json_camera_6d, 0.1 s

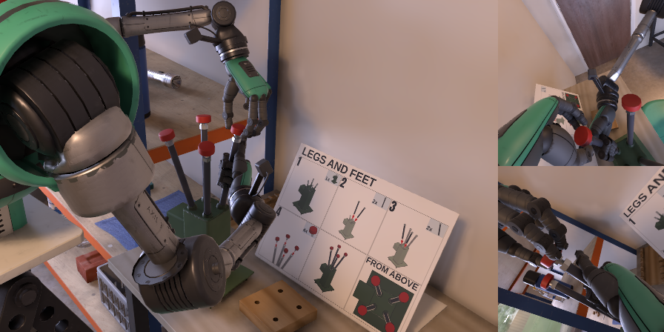R -85 -22 1241, -81 -44 38, 53 -27 80, 0, tips 64 98 77, 23 44 56, 5 45 53, -13 44 54, -28 41 61. L -22 -77 1186, -21 88 43, -76 -42 50, 32, tips 15 -24 124, 24 -71 125, 6 -71 125, -10 -40 60, -22 -40 55. Base. Camera 897, 1 -88 -48
{"right": {"position": [-0.085, -0.022, 1.241], "rotation": [0.250, -0.855, -0.456, 0.530, -0.273, 0.803], "gripper": 0.000, "thumb": [0.064, 0.098, 0.077], "index": [0.023, 0.044, 0.056], "middle": [0.005, 0.045, 0.053], "ring": [-0.013, 0.044, 0.054], "little": [-0.028, 0.041, 0.061]}, "left": {"position": [-0.022, -0.077, 1.186], "rotation": [-0.617, 0.223, -0.755, -0.760, -0.421, 0.496], "gripper": 0.032, "thumb": [0.015, -0.024, 0.124], "index": [0.024, -0.071, 0.125], "middle": [0.006, -0.071, 0.125], "ring": [-0.010, -0.040, 0.060], "little": [-0.022, -0.040, 0.055]}, "base": [0.000, 0.000, 0.000]}

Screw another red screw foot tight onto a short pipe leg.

{"right": {"position": [-0.086, -0.021, 1.241], "rotation": [0.226, -0.868, -0.443, 0.532, -0.271, 0.802], "gripper": 0.000, "thumb": [0.064, 0.096, 0.080], "index": [0.023, 0.047, 0.056], "middle": [0.005, 0.047, 0.052], "ring": [-0.013, 0.046, 0.052], "little": [-0.028, 0.042, 0.060]}, "left": {"position": [-0.022, -0.077, 1.186], "rotation": [-0.603, 0.233, -0.763, -0.770, -0.421, 0.480], "gripper": 0.034, "thumb": [0.015, -0.021, 0.124], "index": [0.023, -0.071, 0.125], "middle": [0.006, -0.070, 0.125], "ring": [-0.010, -0.040, 0.062], "little": [-0.022, -0.040, 0.057]}, "base": [0.000, 0.000, 0.000]}
